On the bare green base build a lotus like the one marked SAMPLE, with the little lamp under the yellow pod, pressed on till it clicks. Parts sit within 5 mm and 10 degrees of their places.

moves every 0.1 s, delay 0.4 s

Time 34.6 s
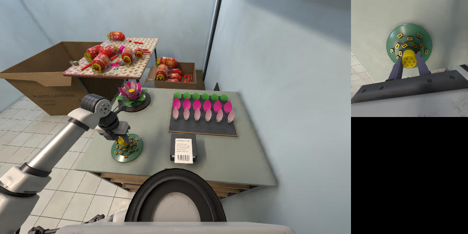C550 R437626318501600500600499492034e412580232 E500550

R500499500
R500498500
R500497500
R500498499
R500500499
R500501499
R500502500
R500503500
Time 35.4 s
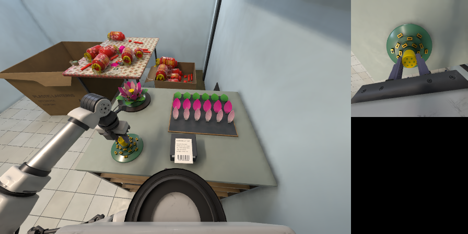C550 R437625318500600499600500492034e412579232 E500550

R500504500
R500504500
R500500500
hold
hold
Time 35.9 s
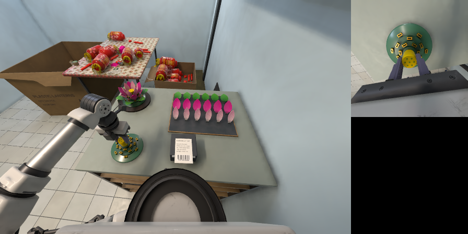C550 R437626317500600499600500492034e412580232 E500550

hold
hold
hold
hold
R500501500
R500502500
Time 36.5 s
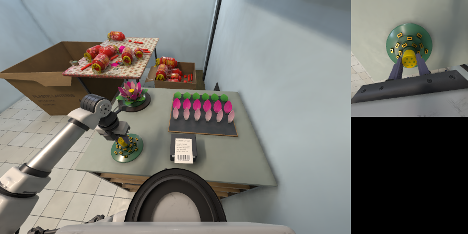C550 R437626317500600500600500492034e412580232 E500550

R500503500
R500504500
R500500500
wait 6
R500498500
hold
R499498500
hold
R499501500
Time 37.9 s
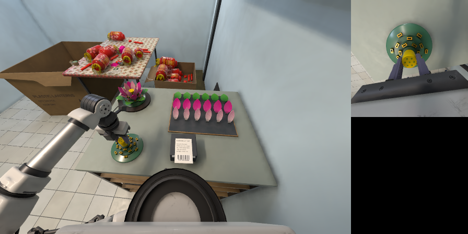C550 R437626317500600499600500492034e412580232 E500550

R500502500
R500503500
R500503500
R500504500
R500505500
